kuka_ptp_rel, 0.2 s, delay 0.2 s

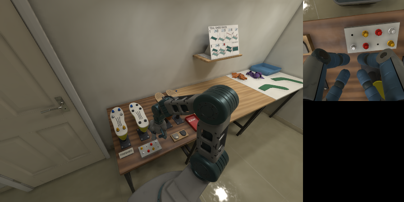R joints 74 -91 7 129 1 39 -24, 407 -71 136, 8 1 -100, 75 65 6, 26, tips 0 -23 157, 23 0 158, 0 22 157, -23 0 158. Torso joints 582. Base. Camera 19 130 795, 71 -30 -64, -39 -92 0

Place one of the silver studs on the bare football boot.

PTP_REL {A1 -0.32, A2 0.51, A3 1.85, A4 0.03, A5 -0.18, A6 -1.70, A7 -1.69}
GRIP(26.6)
